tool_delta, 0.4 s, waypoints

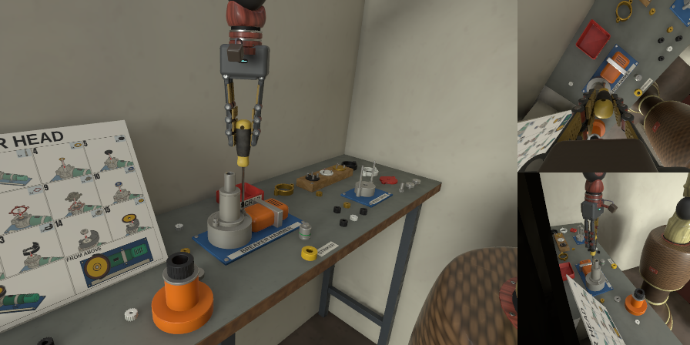R -26 172 666, 0 100 0, 99 0 -13, 31. Camera 411, 1 36 93, 100 -3 0

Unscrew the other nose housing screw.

R499503500500500615491
